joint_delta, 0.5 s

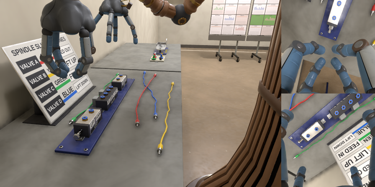R joints 42 43 -64 107 50 -112 36, 661 -156 269, 6 15 -99, 99 14 8, 195, tips 0 -110 179, 109 0 179, 0 109 179, -109 0 179. L joints 67 68 -93 112 66 -89 107, 635 333 251, 10 -5 -99, -45 -89 -1, 29, tips 0 26 175, 23 0 174, 0 -23 174, -23 0 174. Torso joints 555. Base. Camera 359 855 414, 15 -91 -38, -99 -16 0

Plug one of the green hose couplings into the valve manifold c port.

R500500501501501499501500 L451523480471511531326510t500504504i507500505m500493505r493500505 T499 B500500500
